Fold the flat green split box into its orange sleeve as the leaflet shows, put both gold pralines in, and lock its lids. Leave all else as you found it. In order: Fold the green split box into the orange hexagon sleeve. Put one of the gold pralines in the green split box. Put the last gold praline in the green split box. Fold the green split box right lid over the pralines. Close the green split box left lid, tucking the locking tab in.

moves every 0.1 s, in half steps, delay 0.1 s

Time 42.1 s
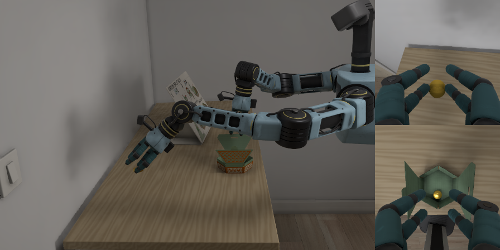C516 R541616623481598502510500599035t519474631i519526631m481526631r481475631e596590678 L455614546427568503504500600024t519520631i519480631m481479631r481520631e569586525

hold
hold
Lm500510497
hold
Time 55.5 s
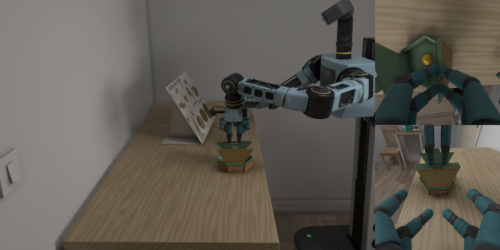C516 R544632666489537408401500512093t519445631i519555631m481516631r481485631e606625768 L539629629502599512512488598000t519504630i519496630m481496629r481509630e607587589

R490508418 L500538470515500499500
R489510408 L500538477i500506497
R489510401e481480413 L499538483i500507497m500505498r500494498
R491510402e484476412 L499532489502500501500
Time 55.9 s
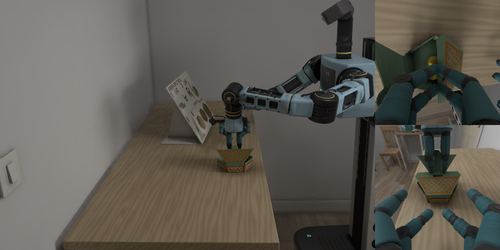C516 R542634655490537408401501512093t519445631i519554631m481516631r481485631e603624759 L539635623503598522512478597000t519503630i519496630m481496629r481509630e609590587

R492510406 L502526494
R492512417 L503518497t500494498i500509496m500507497r500493498
R496516437 Lt500493497i500511495m500508496r500492497
R498518461 Lt500492496i500513494m500509496r500491496
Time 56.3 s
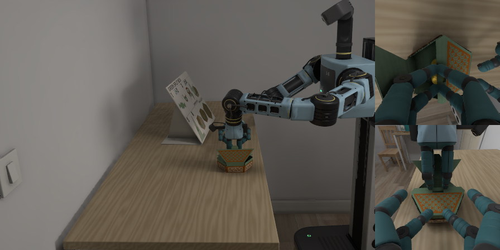C516 R540636639490537408401501511093t519445631i519554631m481516631r481485631e601619742 L538641622503597523512477597000t519505631i519495631m481496630r481509630e610592586

R500518481 Lt500490495i500514493m500511495r500489495
R502514494 Lt500489495i500516492m500512494r500488494
L501498503t500489494i500517491m500513493r500487494
Rm500499500 Lt500488494i500518490m500514492r500486493
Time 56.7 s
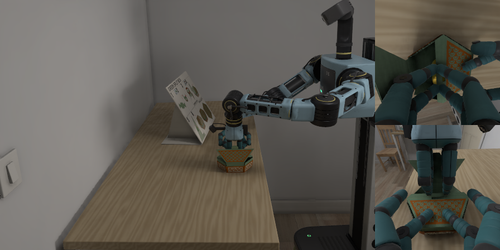C516 R540639635489537408401501512093t519445631i519554631m481516631r481485631e602619739 L538641621503597522512477597000t519505631i519494631m481497630r481508630e610592586

Lt500487493i500519489m500515491r500485492
Rm500499501 Lt500493497i500511495m500506497r500493497
Rm500498501r500499501 Lt500498499i500504498m500501500r500499500
Lm500500499
L504480506493496502500t500499499i500503498m500500499r500500499
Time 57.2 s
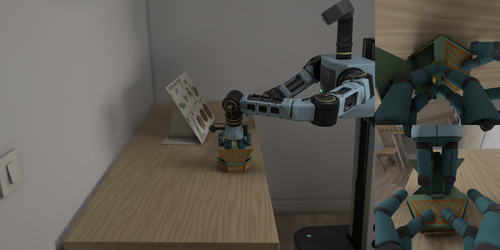C516 R540639635489537408401500512093t519445631i519554631m481515632r481484631e602619739 L538641622503597522512477597000t519506631i519493631m481496630r481509630e610592586

Rm500499499 L507450511484488505500t500502499i500500499m500497500r500501500e498472499
R502502505r500501499 L509422510478476509500t500505500i500496500m500494501r500502501
R503502510m500500498 L512412502480466516500t500506500i500494500m500494501
R504502514m500500498 L514416490485458520500t500504500i500496500
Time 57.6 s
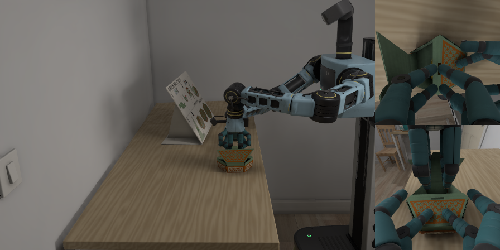C516 R540639635489537408401500512093t519445631i519554631m481515631r481484631e602619739 L539633622498599514505486599002t519509631i519491631m481492630r481511631e610589586

Rr500501499 L515424480488456521500
L514438471490454522500
Rm500500501r500501500 L514458460492454523500t500499500
L513478449494454523500
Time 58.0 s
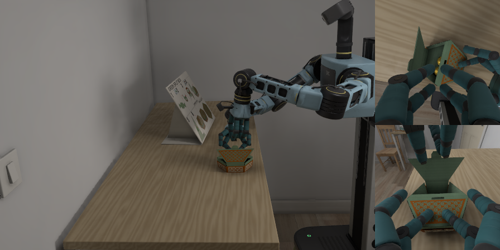C516 R540639636489537408401500512093t519445631i519554631m481515630r481485630e602620740 L541622619484599505482492598008t519512631i519488631m481489631r481511631e615585581

Rm500501502r500500501 L512494441494454523500r500499500
Rm500501502r500500501 L511504436495454521500t500499500i500501500
Rm500501503 L509508436495454521500
Rm500502502r500499501 L508506446495462520500
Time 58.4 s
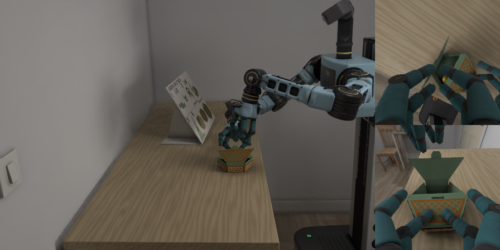C516 R540639636489537408401500512093t519445631i519554631m481515631r481485631e602620740 L542621609471596497459491591006t519511631i519489631m481489631r481511631e623585576

Rm500503502r500498501 L505504466
Rm500504500r500499500
Rm500505499r500500499
Rm500506498 L502500501
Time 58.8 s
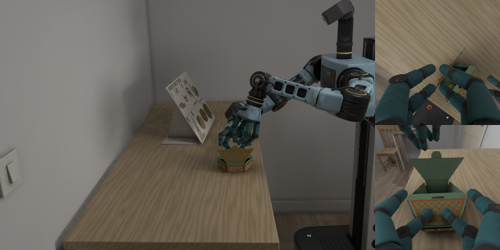C516 R540639636489537408401500512093t519445631i519554631m481515632r481484632e602620740 L542622603465593491448489585005t519510631i519489631m481489631r481511631e628585573

Rm500506498r500501499
Rm500504499r500501499 L503500503
Rm500501500r500502499 L502512505500498500500
Rm500497501 L503526510
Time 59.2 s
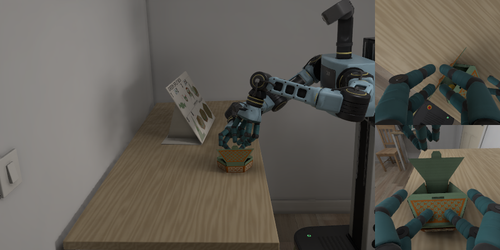C516 R540639636489537408401500512093t519445631i519554631m481520630r481484631e602620740 L542622603465593491448489585005t519510631i519489631m481489631r481511631e628586573

Rm500494502 L502536511
Rm500493502r500502500 L504538512
Rr500501501 L505528510499508502500
Rm500491500r500499501 L504516506501520503500
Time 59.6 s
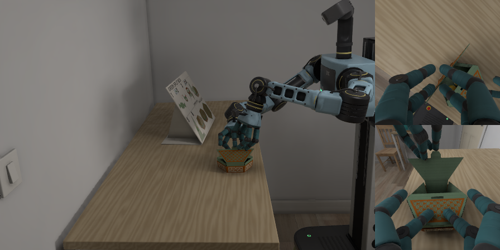C516 R540639636489537408401500512093t519445631i519554631m481516632r481486631e602620740 L543628605465593490448489585005t519510631i519489631m481489631r481511631e628587573

Rm500491498 L503506503501530504500m500501500
Rm500492497 L504500501501534504500
Rm500499497 L503498503500536506500
Rm500506499 L501496504500536506500
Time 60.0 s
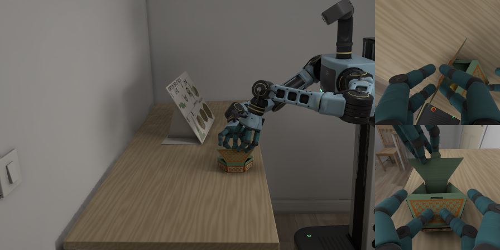C516 R540639636489537408401500512093t519445631i519554631m481510631r481485631e602620740 L543629605462593496461488591005t519510631i519489631m481490631r481511631e630587572

Rm500507499r500499500 L501496504500540506500
Rm500508500r500498500 L500498506500544506500
Rm500507500r500497500 L500498506500548506500t500501501
Rm500505501 L499500508502546507500
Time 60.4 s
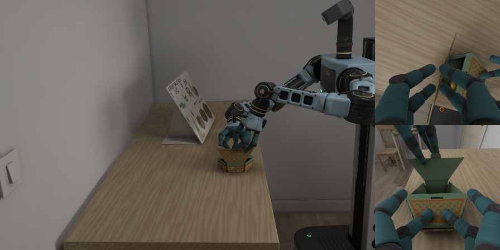C516 R540639636489537408401500512093t519445631i519554631m481518630r481485631e602620740 L543629606459591506486487598004t519510631i519489631m481490631r481511632e634587570

Rm500502502r500496501 L501506511501538504500
Rm500496502 L502514513501526504500r500498499
Rm500493502r500497502 L502522513499512502500
Rr500500501 L503526510500500500500t500502501
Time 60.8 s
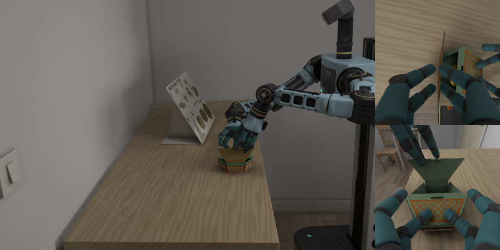C516 R540639636489537408401500512093t519445631i519554631m481518632r481482632e602620740 L542630608459590514503486599005t519510631i519489631m481490631r481511631e635588570

Rm500491499r500502500 L502522507501492498500r500499500
Rm500491497r500503499 L505520504501488498500
Rm500493496 Lr500501500
Rm500498497 Lt499500499
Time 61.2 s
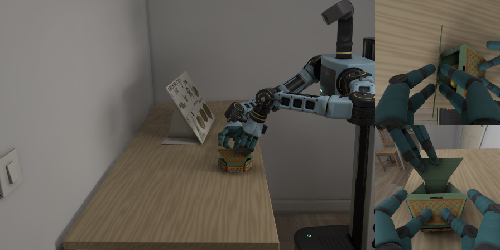C516 R540639636489537408401500512093t519445631i519554631m481512632r481483632e602620740 L543633608459590512499486599006t519511632i519489631m481490631r481510631e635588570

Rm500504498r500502499
Rm500505500r500502499 L501498503
Rm500504501r500502499 L499486502499508502500
L498474499499514502500t501499500m500500501
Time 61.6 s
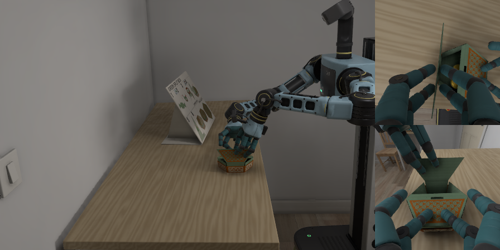C516 R540639636489537408401500512093t519445631i519554631m481514630r481485631e602620740 L543634608459590512499486599006t518512631i519489631m481489631r481511631e635589570

Rm500501501r500503500 L499462496499518502500
Rm500502502 L498460493500516500500e496488499
L494468494495510490500e476490509
Rm500503503r500501501 L488478498491506478500m500500499e449490521
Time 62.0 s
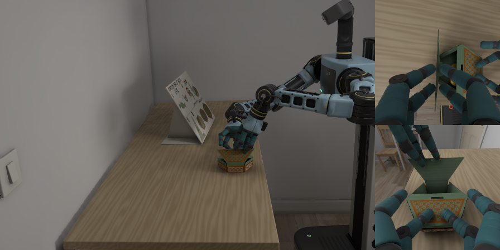C516 R540639636489537408401500512093t519445631i519554631m481515631r481486631e602620740 L542628607460590515507486599005t519511631i519489631m481489632r481511631e635587570

Rm500504502 L485486501488504468500
Rm500505502r500498500 L484490505485504463500
Rm500505501 L484490505483502463500
Rm500506500r500497499 L484492505483502463500
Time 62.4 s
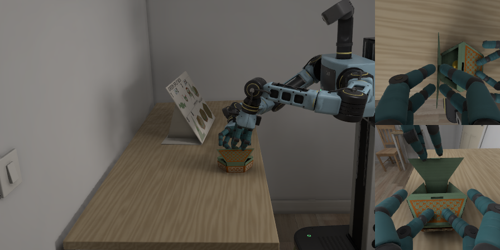C516 R540639636489537408401500512093t519445631i519554631m481515632r481485631e602620740 L540627607478597509508492599005t519511631i519489631m481489631r481511631e623586576

Rm500505499r500498499 L484492505483502463500
Rm500504498r500499500 L484492505485502463500
Rm500503498r500501500 L490494505488502473500
Rm500501499r500501501
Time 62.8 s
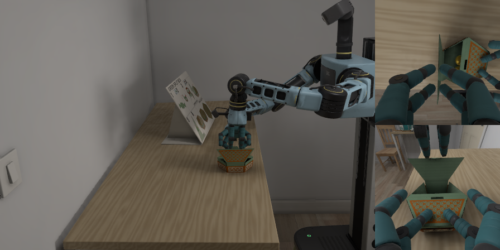C516 R540639636489537408401500512093t519445631i519554631m481518630r481484631e602620740 L537626607498600502508498600005t519511631i519489631m481489631r481511631e611584585

Rm500497501r500502501
Rr500503500
Rr500503500
Rr500503499
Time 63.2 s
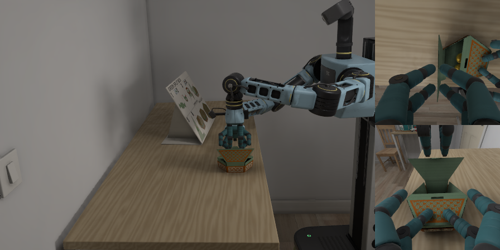C516 R540639636489537408401501512093t519445631i519554631m481516631r481485632e602620740 L537625607500600500508500600005t519511631i519489631m481489631r481511631e610584586

L502500501t500495500i500505500m500504500r500496500
Rm500498500 L504502501504502499500
Rr500502498 L504508501508502501500t500495500i500505500m500504500r500496500
Rm500498501r500501498 L504514501509502499500t500497500i500504500m500504500r500496500
Rr500499499 L504514506506500500500t500493497i500511495m500510496r500490496
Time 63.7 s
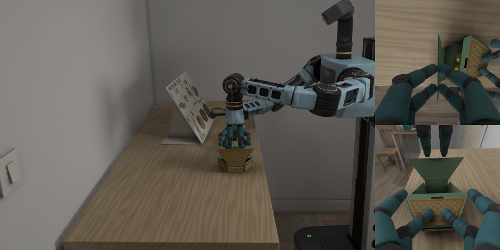C516 R540639636489537408401500512093t519445631i519554631m481515631r481486631e602620740 L538626607500600502509498600000t519507631i519493631m481492631r481508631e610584586

Rr500498501 L504508514t500495498i500507497m500505498r500495498
Rm500499500 L505504523m500505498r500495498
Rm500500499 L505502529497500501500
Rm500501498 L505502535496500501500t500493497i500510495m500508496r500492496
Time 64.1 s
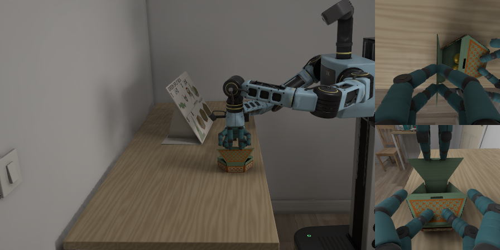C516 R540639636489537408401500512093t519445631i519554631m481515632r481485631e602620740 L538628609500600505509495600000t519504631i519495631m481494631r481506631e610585586

Rm500502498 L505506540491500501500i500508496
Rm500502498 L505512542489500501500i500508497
Rr500499501 L504516544487500500500
Rm500500501r500498501 L505520542487500500500
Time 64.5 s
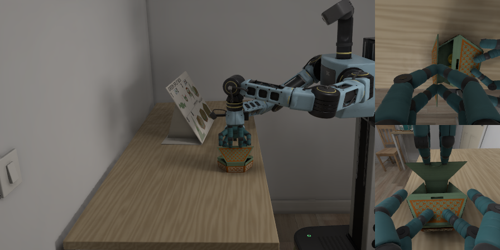C516 R540639636489537408401500512093t519445631i519554631m481516630r481485631e602620740 L538628614500600501509499600000t519504631i519495631m481496630r481504630e609585587

L505524540487500500500e484500516
Rr500497501 L505528534489500501500
Rm500499501r500496501 L505528529491500501500r500494498
Rm500498501 L505528523
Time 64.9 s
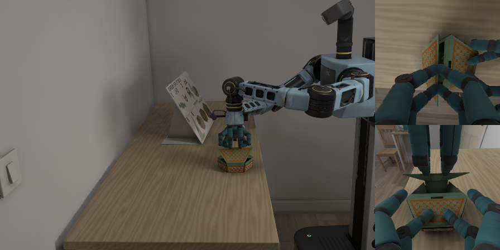C516 R540639636489537408401500512093t519445631i519554631m481516631r481485631e602620740 L539632621500600494509506599000t519504631i519496631m481496630r481504630e607586589

L502524518496500501500
Rm500498501 L502520513
Rm500498501r500498500 L501516509
Rm500498500r500499499 L502512505i500510495m500509496r500491496
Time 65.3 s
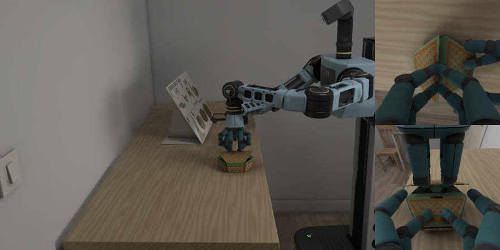C516 R540639636489537408401500512093t519445631i519554631m481515632r481483632e602620740 L539636624499600491509509599000t519505631i519495631m481495630r481506631e606587590

Rr500501499 Li500509495m500508497r500492496
Rm500499498r500502499
Rm500500498r500502500
Rm500502498 Li500511495m500509496r500491496
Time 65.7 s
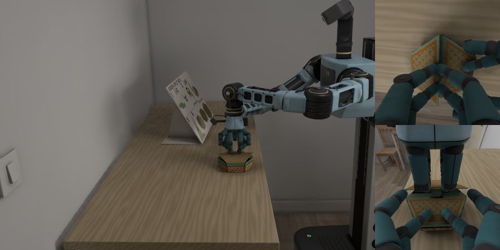C516 R540639636489537408401500512093t519445631i519554631m481515631r481483631e602620740 L539638624499600491509509599000t519505631i519494631m481494631r481506631e606587590

Rm500501498 Lt500492496i500512494m500510495r500490495
Rr500501501 Lt500491496i500513494m500511495r500488495
Rm500499500r500501501 L502504501i500515493m500513494r500487494
Rm500499501r500502501 L502508501t500490495i500516492m500514493r500486493
L502514501t500489495i500517491m500515492r500485492
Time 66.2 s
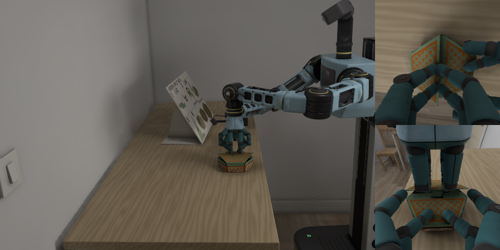C516 R540639636489537408401500512093t519445631i519554631m481516630r481485631e602620740 L539638624499600491509509599000t519505631i519494631m481495631r481506631e606588590

Rm500500501r500501500 L502516501t500488494i500518490m500516491r500484491
Rm500500501r500500499 L501516503i500519490m500517491r500483491
Rr500500498 L501514503t499487493i500520489m500518490r500481490
L502510501t499486493i500521488m500519489r500480489
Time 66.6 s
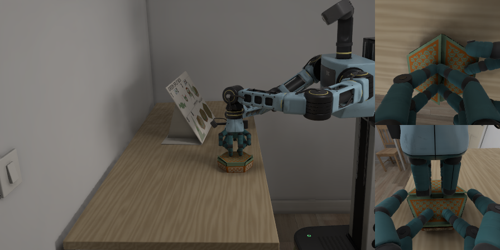C516 R540639636489537408401501512093t519445631i519554631m481515631r481485631e602620740 L539641624499600491509509599000t519505631i519494631m481495630r481506631e606589590

Rr500500498 L502508501t500485492i500523487m500520488r500479488
Rr500499500 Li500524486m500521487r500478487
Rm500501501 L502502501t500484491i500525485m500522486r500477486
Rr500500501 L502494501t500483490i500526484m500523485r500476485
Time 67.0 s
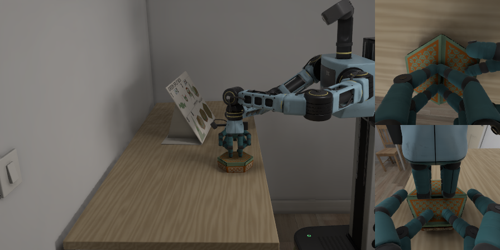C516 R540639636489537408401500512093t519445631i519554631m481515631r481485630e602620740 L539642624499600491509509599000t519505631i519494631m481495630r481505631e606589590

Rm500501501r500500501 L502486501t500482490i500527483m500524485r500475484
L502476501i500528482m500525484r500474483
L502472501t500481489i500529481m500526483r500473482
Rm500502501 L501478503i500530480m500527482r500472481
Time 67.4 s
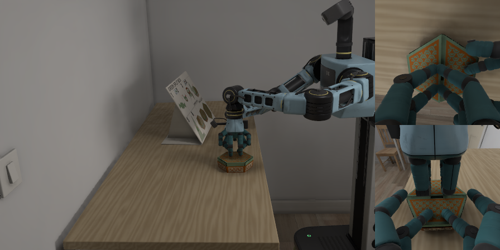C516 R540639636489537408401500512093t519445631i519554631m481515631r481485631e602620740 L539639624499600491509509599000t519504631i519494631m481495630r481505631e606588590

Rm500503500 Lt500480488i500531479m500528481r500471480
L501494503t500479487i500531478m500529480r500470479
Rm500503500 Li500532477m500530479r500469478
Lt500478486i500533476m500531478r500469477
Lt500484490i500526483m500524485r500476484
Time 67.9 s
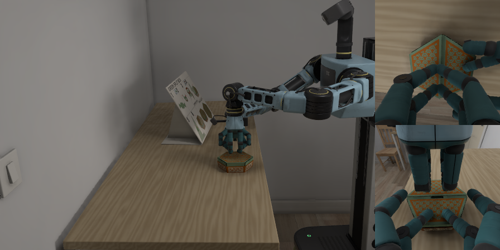C516 R540639636489537408401500512093t519445631i519554631m481516631r481485631e602620740 L539638624499600491509509599000t519504630i519494631m481495630r481505630e606588591

R502490505t500512500i500488500m500516500r500484500 L503482499t500488492i500521486m500519487r500481487
R505472510 L504452495t500505498i500503495m500501496r500499496
R508454526t500511500i500489500m500513500 L508422488502500501500t500523501i500480500m500479501r500521501
R515442548t500511500i500489500 L515406480506500500500t500525502i500471502m500471502r500528502
R524442574t500512500i500488500 L522402472511500499500t500522501i500474502r500525502e517464482
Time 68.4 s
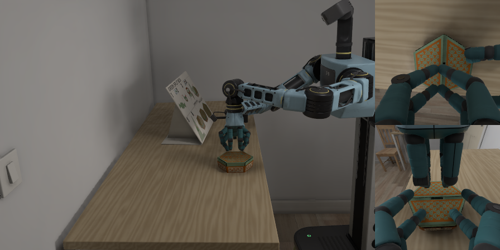C516 R540635638489538408401501512069t519458631i519543631m481530631r481470631e601620745 L540630623499600492509508599014t519517630i519487630m481487630r481514630e607585589

R530446593t500502500i500496500m500497500r500503500 L525404464515500499500m500486500r500514500
R533450606t500510498i500482497m500482496r500518496e507506608 L524422466513500498500i500495500m500495500r500505500
R535450613t500504499i500495499m500496499r500504499 L517450476t500501500i500499500r500501500
R530458597t500515497i500481496m500485496r500514496 Lt500499500
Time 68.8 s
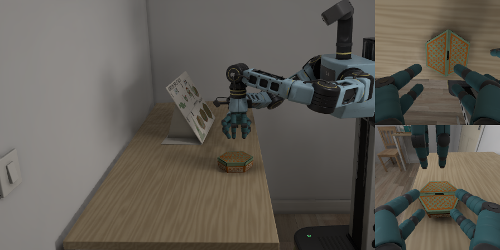C516 R544627650488538408401500513051t519466631i519533631m481526631r481474631e601621757 L543617618499600498509502600049t519533631i519467631m481468631r481533631e610581586

R520474564t500499501i500503501m500510502r500490502 Lr500499500
Ri500505501 Li500501500m500501500
R505496510 L502498501
Lr500499500
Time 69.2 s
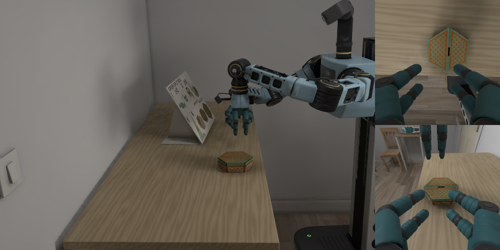C516 R547622662488537408401500513039t519472631i519527630m481525631r481475631e603621768 L544615617500600500509500600049t519532631i519467631m481467631r481532631e611580585

Rt500499500 Li500501500m500501500
hold
hold
hold
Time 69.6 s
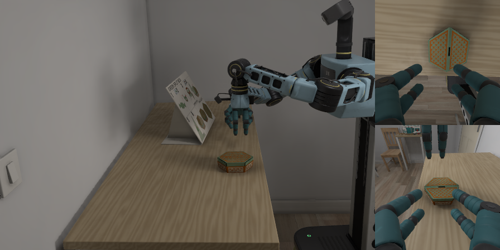C516 R548622662489537408401500512045t519469631i519531631m481531631r481469631e603621769 L544614617500600500509500600048t519532631i519468631m481468631r481532631e611580585

hold
hold
hold
hold
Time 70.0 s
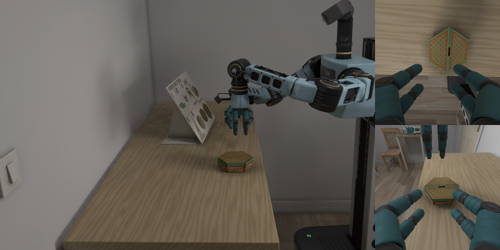C516 R548622662489537408401500512046t519469631i519531631m481531631r481469631e603621769 L544615617500600500509500600048t519532631i519468631m481468631r481532631e611580586

hold
hold
hold
hold
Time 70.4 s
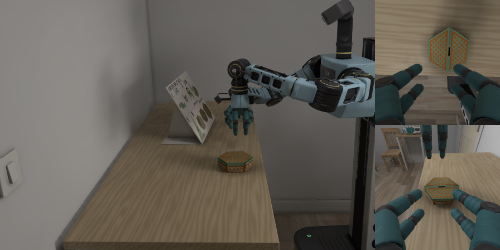C516 R548622662489537408401500512046t519469631i519531631m481531631r481469631e603621769 L544615617500600500509500600048t519532631i519468631m481468631r481532631e611580586

done
